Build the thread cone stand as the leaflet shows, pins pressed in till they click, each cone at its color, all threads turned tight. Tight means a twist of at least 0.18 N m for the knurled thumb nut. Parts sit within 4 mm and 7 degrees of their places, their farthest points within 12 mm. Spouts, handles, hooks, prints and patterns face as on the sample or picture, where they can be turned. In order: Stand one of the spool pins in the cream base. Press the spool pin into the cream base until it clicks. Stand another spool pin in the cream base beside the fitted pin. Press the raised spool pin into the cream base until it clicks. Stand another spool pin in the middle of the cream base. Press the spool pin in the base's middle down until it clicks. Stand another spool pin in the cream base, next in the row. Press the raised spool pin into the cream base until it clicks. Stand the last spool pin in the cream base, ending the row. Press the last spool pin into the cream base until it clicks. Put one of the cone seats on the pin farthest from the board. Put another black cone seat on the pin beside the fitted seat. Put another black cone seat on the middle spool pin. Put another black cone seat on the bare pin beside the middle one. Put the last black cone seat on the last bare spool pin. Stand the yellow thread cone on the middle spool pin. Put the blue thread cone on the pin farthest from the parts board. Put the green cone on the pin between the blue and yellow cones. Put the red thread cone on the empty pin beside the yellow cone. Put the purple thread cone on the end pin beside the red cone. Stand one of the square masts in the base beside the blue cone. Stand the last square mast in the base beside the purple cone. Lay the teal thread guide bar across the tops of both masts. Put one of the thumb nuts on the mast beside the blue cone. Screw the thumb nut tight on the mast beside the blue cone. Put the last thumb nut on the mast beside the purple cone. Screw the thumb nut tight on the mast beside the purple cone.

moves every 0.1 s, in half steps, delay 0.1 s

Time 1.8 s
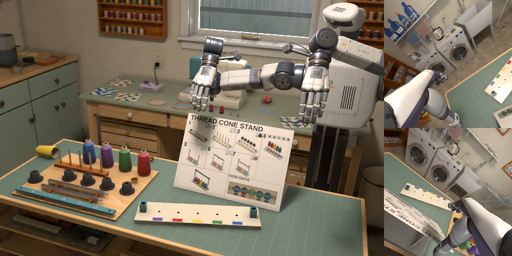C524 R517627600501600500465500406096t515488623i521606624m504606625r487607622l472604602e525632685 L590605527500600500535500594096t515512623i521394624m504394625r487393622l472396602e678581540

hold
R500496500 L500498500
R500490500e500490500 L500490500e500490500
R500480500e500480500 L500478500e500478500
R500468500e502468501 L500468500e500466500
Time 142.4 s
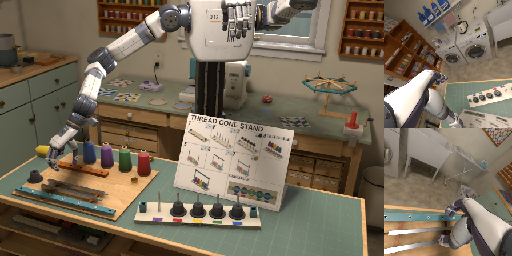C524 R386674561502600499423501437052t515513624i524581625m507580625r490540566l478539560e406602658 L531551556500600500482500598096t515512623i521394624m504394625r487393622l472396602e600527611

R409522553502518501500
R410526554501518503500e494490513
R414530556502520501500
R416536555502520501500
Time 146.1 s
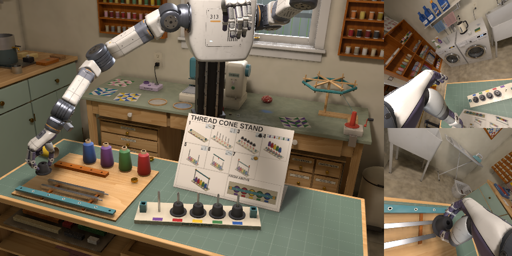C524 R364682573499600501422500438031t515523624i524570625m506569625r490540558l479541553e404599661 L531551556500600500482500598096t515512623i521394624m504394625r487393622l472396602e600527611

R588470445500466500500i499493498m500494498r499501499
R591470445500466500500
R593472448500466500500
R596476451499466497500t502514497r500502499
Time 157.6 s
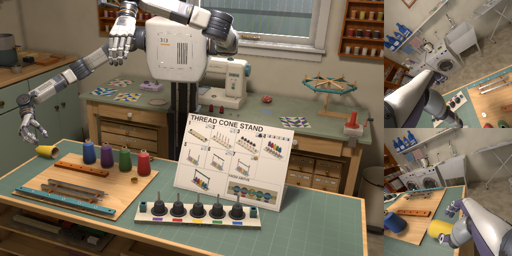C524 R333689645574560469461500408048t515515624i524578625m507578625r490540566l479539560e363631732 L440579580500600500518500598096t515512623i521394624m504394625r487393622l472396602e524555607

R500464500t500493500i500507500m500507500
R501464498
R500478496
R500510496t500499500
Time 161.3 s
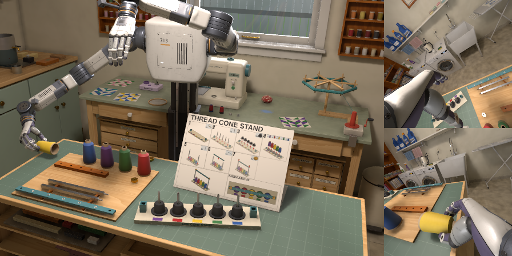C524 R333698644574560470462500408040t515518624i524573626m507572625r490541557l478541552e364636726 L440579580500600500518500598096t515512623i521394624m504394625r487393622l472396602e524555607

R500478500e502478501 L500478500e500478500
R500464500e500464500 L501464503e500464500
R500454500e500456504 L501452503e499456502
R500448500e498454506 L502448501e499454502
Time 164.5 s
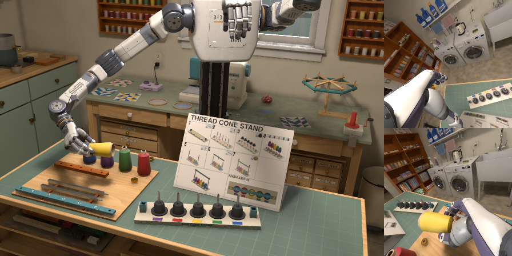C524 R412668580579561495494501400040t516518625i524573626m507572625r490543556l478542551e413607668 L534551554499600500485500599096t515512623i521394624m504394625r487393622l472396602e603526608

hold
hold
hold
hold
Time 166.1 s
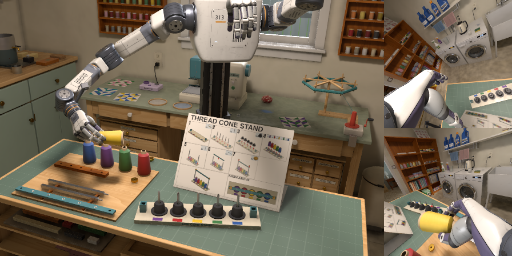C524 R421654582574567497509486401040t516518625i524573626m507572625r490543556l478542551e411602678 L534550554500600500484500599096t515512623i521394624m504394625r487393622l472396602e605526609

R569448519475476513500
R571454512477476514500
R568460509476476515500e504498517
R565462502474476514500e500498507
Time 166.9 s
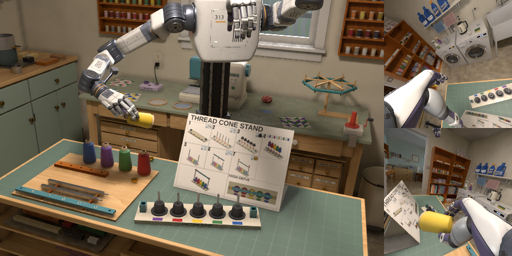C524 R449636585559581493547459421040t516517625i524573626m507572625r490543556l478542551e411600686 L534550554500600500484500599096t515512623i521394624m504394625r487393622l472396602e605526609

R559476476475476513500
R556480472477478514500t501519497m499493498
R554482468476478515500e491494451
R552484464474478514500e491492444
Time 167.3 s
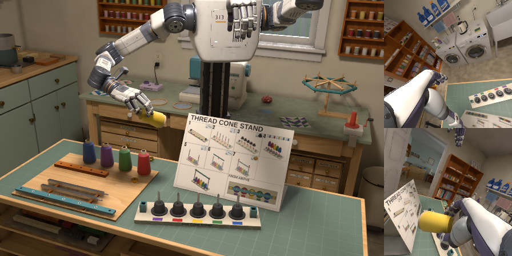C524 R462631580552585488564453439040t516517625i524573626m506572625r490543556l478542551e410601678 L534550554500600500484500599096t515512623i521394624m504394625r487393622l472396602e605526609

R549486461475478513500e496498440
R549488458476478515500
R547492457476478515500
R548496455475478513500
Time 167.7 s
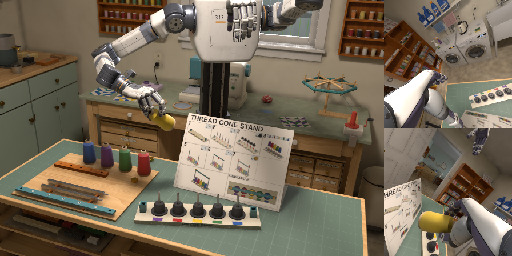C524 R472628571544588481578452460040t515518625i524573626m506572625r490543556l478542551e409600665 L534550554500600500484500599096t515512623i521394624m504394625r487393622l472396602e605526609

R547498454475478513500
R545500453476478515500
R546504451476478515500
R546508451477478514500
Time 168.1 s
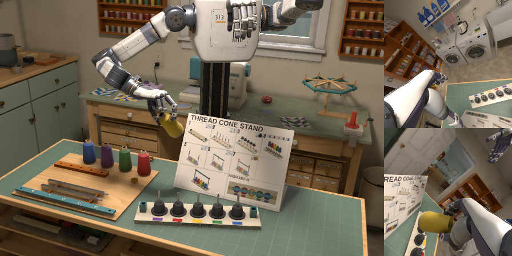C524 R482628561539588472588456483040t515518625i524573626m506572625r490543556l478542551e413603651 L534550554500600500484500599096t515512623i521394624m504394625r487393622l472396602e605526609

R543510452475476513500
R542514453474476514500
R543520456476478515500
R542526458476478515500
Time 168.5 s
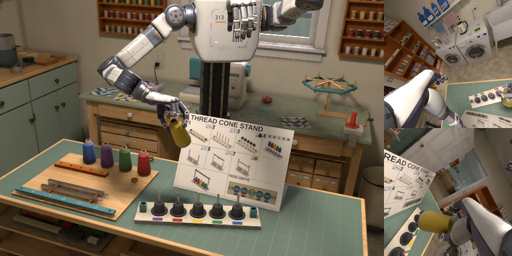C524 R491631550535586462593465507040t515518625i524573626m506572625r490543556l478542551e422608637 L534550554500600500484500599096t515512623i521394624m504394625r487393622l472396602e605526609

R542532461474478514500
R542542461474478514500
R540552464476478515500
R538564470476478515500
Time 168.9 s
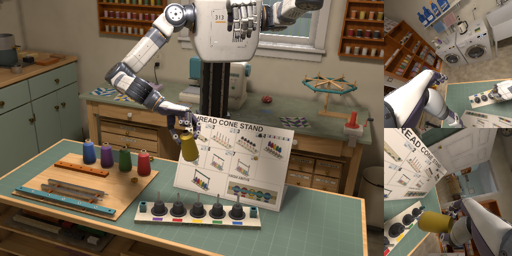C524 R501638541533582453594478528040t515518625i524573626m506572625r490543556l478542551e432612627 L534550554500600500484500599096t515512623i521394624m504394625r487393622l472396602e605526609

R535576475477478514500
R525578483481482511500
R515570488485486509500
R508556495488492507500
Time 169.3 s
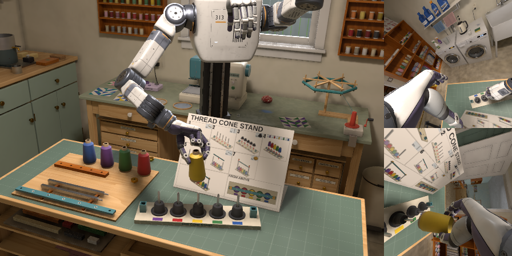C524 R508653535533577445589494545040t515518625i524573626m506572625r490543556l478542551e442616622 L535551554500600500484500599096t515512623i521394624m504394625r487393622l472396602e605526609

R503540499493496503500
R502528501496498502500
R500520500499498502500
R500510500
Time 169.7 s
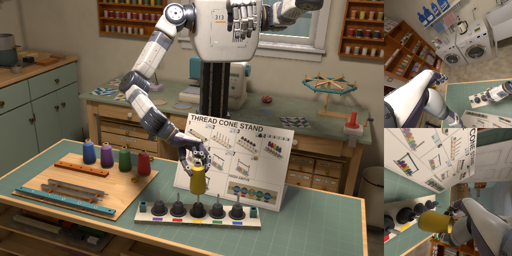C524 R509663534533574442587499549040t515518625i524573626m506572625r490543556l478542551e446619622 L534550554500600500484500599096t515512623i521394624m504394625r487393622l472396602e605526609

R500502500500500500500
hold
hold
hold
hold
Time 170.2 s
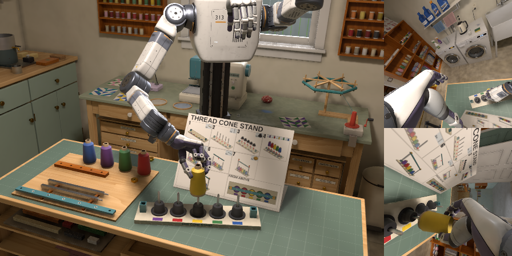C524 R509664534533575442587500549040t515518625i524573626m506572625r490543556l478542551e446619622 L534550554500600500484500599096t515512623i521394624m504394625r487393622l472396602e605526609

hold
R500498500
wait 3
R504498498502500504500
R508502495504500505500
R507514497
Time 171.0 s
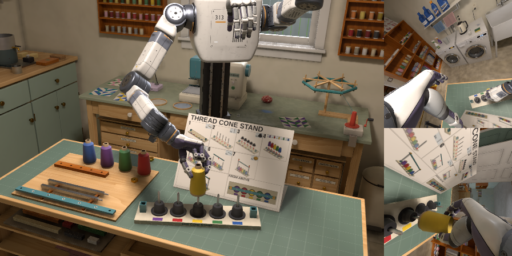C524 R509664533532576443587501549040t515518625i524573626m506572625r490543556l478542551e446619622 L534550554500600500484500599096t515512623i521394624m504394625r487393622l472396602e605526609

R503528499502500501500
R502542501
R499554502
R499560502
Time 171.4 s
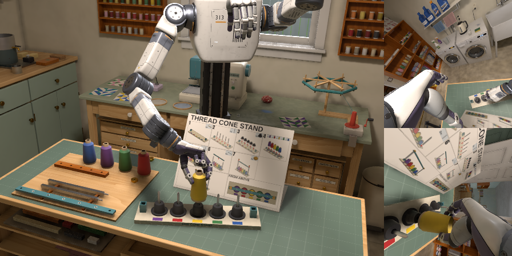C524 R510671533531577444587501549040t515518625i524573626m506572625r490543556l478542551e449619621 L534550554500600500484500599096t515512623i521394624m504394625r487393622l472396602e605526609

R500554500
R500540500
R500528500
R500520500
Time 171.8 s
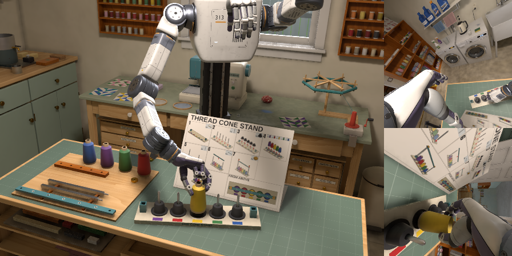C524 R510682533531577444587501549040t515518625i524573626m506572625r490543556l478542551e454622621 L534551554500600500484500599096t515512623i521394624m504394625r487393622l472396602e605526609

R500514500
R500508500
hold
hold
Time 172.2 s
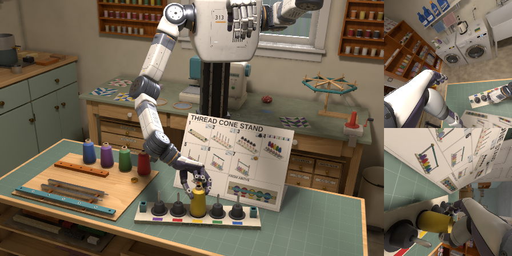C524 R510684533531576444587501549040t515518625i524573626m506572625r490543556l478542551e456622620 L534550554500600500484500599096t515512623i521394624m504394625r487393622l472396602e605526609

Rt501514497i499492498m501495498
R499498502t500505500i500497500m500498500
Rt500499500i500501500m500501500
R500496500t500497500i500503500m499503500
R500482500t500496500i500505500m500505500
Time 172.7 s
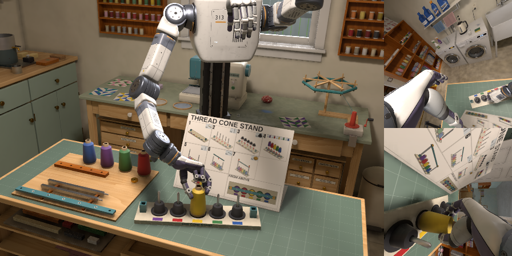C524 R510684533531577444587501549043t515516625i524575626m506573625r490543556l478542551e456622620 L534550554500600500484500599096t515512623i521394624m504394625r487393622l472396602e605526609

R497464501t500492500i500509500m500510500r500499502l500499504e477490502
R491448506502500501500t500495500r500498506l500499503e463486505
R484438514504502500500r500499504l501498506e455486511
R460442532504504500500t500499500i500503500m500503500e438486529
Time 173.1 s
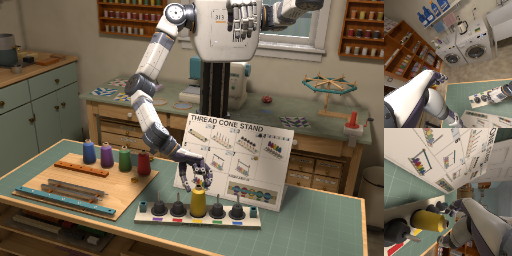C524 R509675534531577444587501549059t515509625i524583626m506583625r490541560l478540554e451621621 L535551554500600500484500599096t515512623i521394624m504394625r487393622l472396602e605526609

R435452549506504502500r500500502l500500503
R420464560509504501500l500500502
R417474565509506501500r500500502
R415482564509506501500r500500502
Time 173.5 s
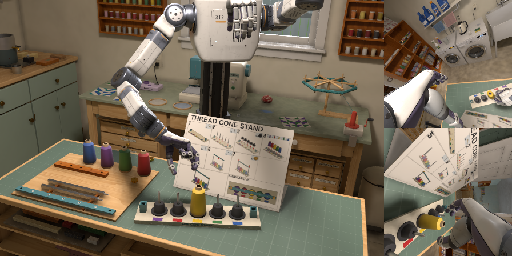C524 R495666545528580447589500546062t515508625i524585626m506585625r490541563l478539558e436617630 L534550554500600500484500599096t515512623i521394624m504394625r487393622l472396602e605526608

R415486564509506501500r500500502l501500501
R415490564511506502500
R415494564511508502500r500499501
R413494565511508502500r500499501
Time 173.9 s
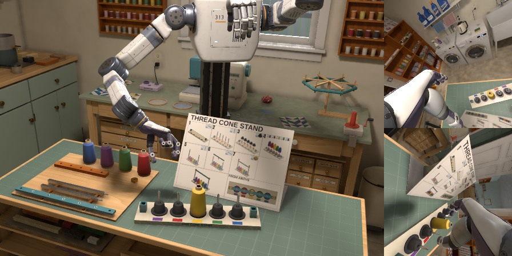C524 R477663560524584452591498541062t515508625i524585626m506585625r490541565l479539560e421610644 L534550554500600500484500599096t515512623i521394624m504394625r487393622l472396602e605526608

R415496564511508502500r500499501
R414498566512508503500e450436551
R415500564512508503500
R414502563512508503500
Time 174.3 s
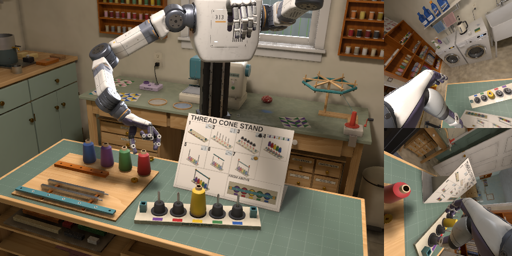C524 R458662574520588457594496535062t515508625i524585626m506585625r490540566l479539560e409598657 L534550554500600500484500599096t515512623i521394624m504394625r487393622l472396602e605526608

R414504566514508504500
R415504564514508504500
R414506566514510504500
R414508566516512505500
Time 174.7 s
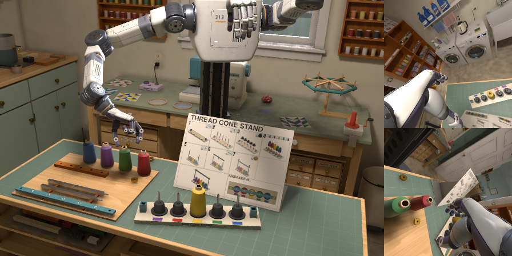C524 R439663588515592464596496529062t515508625i524585626m506585625r490540566l479539560e403586667 L534550554500600500484500599096t515512623i521394624m504394625r487393622l472396602e605526608

R414510566516512505500
R415512564516510505500e498488539
R414512563518510505500e503500535
R415514562518512505500e509516537
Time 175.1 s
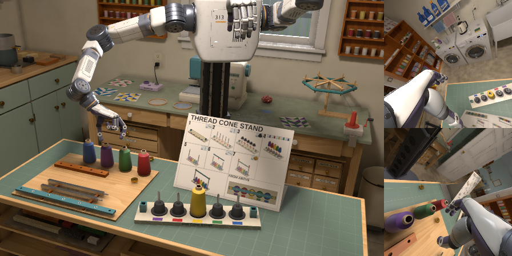C524 R421665603509596474598496520062t515508625i524585626m506585625r490540566l479539560e402583677 L534551554500600500484500599096t515512623i521394624m504394625r487393622l472396602e605526608

R416518563518514505500e514526533
R418522564520514506500e509516520
R422522557522514507500
R433524547520514506500
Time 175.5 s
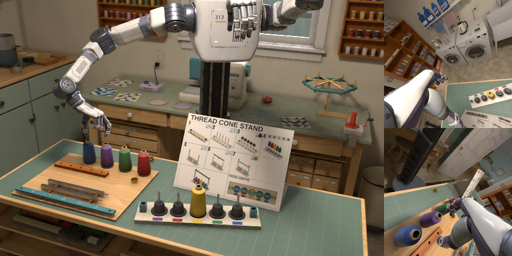C524 R403669617505599487599497510062t515508625i524585626m506585625r490540566l479539560e404586684 L534550554500600500484500599096t515512623i521394624m504394625r487393622l472396602e605526609

R449526538517512506500
R468524524514510504500
R483520511509508504500
R492512505506504502500
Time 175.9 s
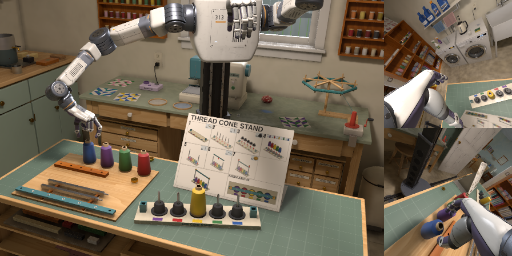C524 R393674625501600498600499501062t515508625i524585626m506585625r490540566l479539560e404587682 L534550554500600500484500599096t515512623i521394624m504394625r487393622l472396602e605526609

R497504501
hold
hold
hold
R500514500
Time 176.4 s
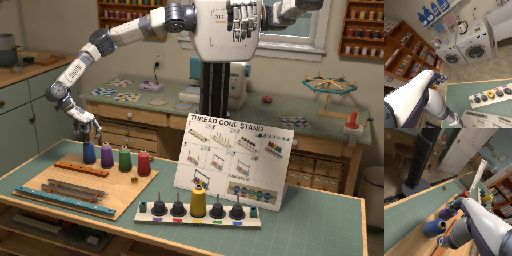C524 R392675625500600500600500500062t515508625i524585626m506585625r490540566l479539560e404587680 L534550554500600500484500599096t515512623i521394624m504394625r487393622l472396602e605526609

R501530498t500503500i500496500m500495500
R501542498
R501546498i500496500m500495500
R500544500t500503500i500495500m500495500
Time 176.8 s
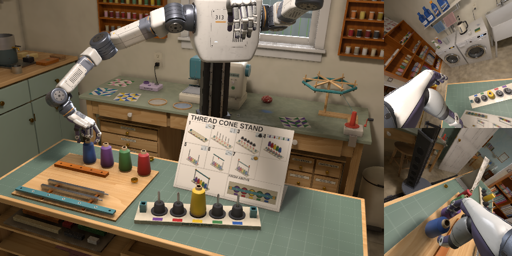C524 R392682625500600500600500500056t515511625i524582626m506581625r490540566l479539560e405591678 L534550554500600500484500599096t515512623i521394624m504394625r487393622l472396602e605526609

R500534500i500495500m500495500
R500518500t500503500i500495500m500495500
Rt500503500i500494500m500495500
Rt500504500i500494500m500495500
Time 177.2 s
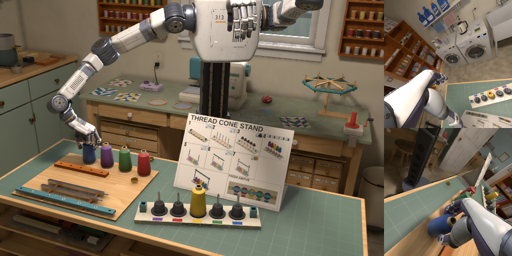C524 R392688625500600500600500500047t515514625i524576626m506575625r490540566l479539560e407596675 L534550554500600500484500599096t515512623i521394624m504394625r487393622l472396602e605526609

Rt500505500i500494500m500495500
Rt500500499i500497500m501500500
Rt501507499i499497499m500497499l500500499
Rt501515498i499494499m500494498r500500497l500500497
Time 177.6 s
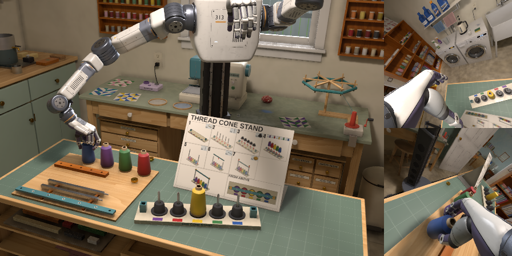C524 R392688625500600500600500500043t515514625i524571626m506572626r490540566l479539560e407596675 L534550554500600500484500599096t515512623i521394624m504394625r487393622l472396602e605526609

Rt501514498
R500498500t501514498i499493499m500493498r500500497l501500497
R500484496r500500497l501501498e493482503
R501466487499502502500i499492498r500500497l501501498
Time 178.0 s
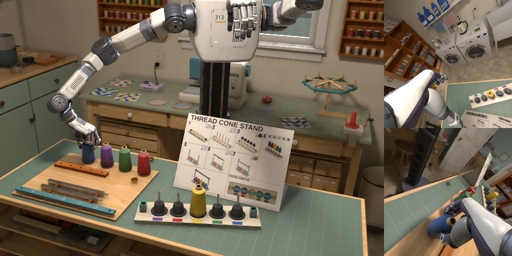C524 R392687625500600500600500500040t515516624i524571626m506572625r490540562l479539556e407596675 L534550554500600500484500599096t515512623i521394624m504394625r487393622l472396602e605526609

R503454459t500513498r500500497l500500498
R509450432500504500500t500514498r500500497l500500498
R512452408501506498500t501517497i499492498m500492497l500500498
R517458401t501518497i499491498m500491497r500501498l500501498
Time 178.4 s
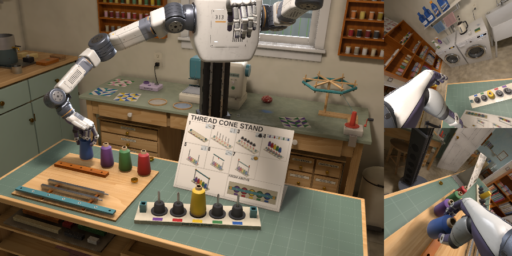C524 R393677615500600500600500497040t515516624i524571626m506571625r490540559l479540553e405591673 L534550554500600500484500599096t515512623i521394624m504394625r487393622l472396602e605526609

R521462397500504500500t501519497
R528464399499504502500l500501499
R534464400499506502500r499501499e512508434
R542466403500506500500e516510434
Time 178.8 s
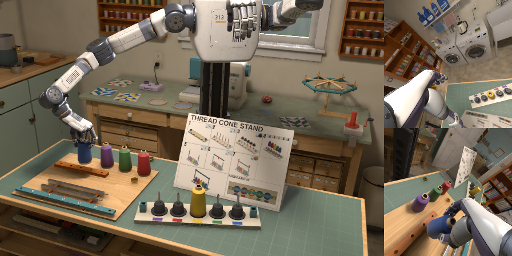C524 R398670592500600500600500494040t515516624i524571625m507571625r491541557l479541552e406593659 L534551554500600500484500599096t515512623i521394624m504394625r487393622l472396602e605526609

R549468406500504500500
R557468408498504499500r500502499
R565468414498506499500
R573470421499506502500
